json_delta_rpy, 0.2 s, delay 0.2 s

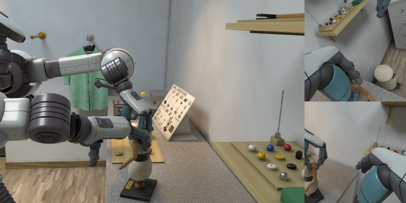R 679 -447 323, 9 52 -85, 88 35 31, 119, tips 21 -14 152, 30 130 154, 6 130 155. L 701 -206 275, -1 -3 -100, -90 43 -1, 9, tips 21 -39 153, 34 -67 155, 9 -70 154. Base. Camera 804 -1164 660, -5 97 -25, 100 7 5

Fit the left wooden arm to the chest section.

{"left": {"grip": 0.00}}
